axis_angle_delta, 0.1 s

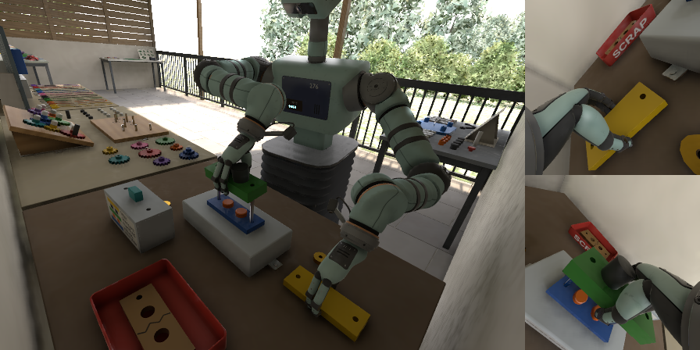R 576 84 912, 0 0 -100, 99 -17 0, 41, tips 13 13 104, 20 67 105, 5 66 105. L 615 340 794, 1 0 -100, -99 13 -1, 49, tips 13 -8 105, 20 -69 105, 5 -70 105. Base. Camera 947 408 1185, -74 -50 -44, -59 81 7

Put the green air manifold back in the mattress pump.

right position: 0.1 0.0 -3.1; rotation: 0.38 0.90 0.24 0.1; gripper: 2.2; thumb: 0.0 1.5 -0.3; index: -0.2 -1.2 -0.2; middle: 0.1 -0.8 -0.2
left position: 0.1 0.0 0.0; rotation: -0.26 0.95 -0.18 0.1; gripper: 3.4; thumb: 0.1 -1.8 -0.2; index: -0.1 0.9 -0.1; middle: 0.0 0.9 -0.2
base: 0.0 0.0 0.0
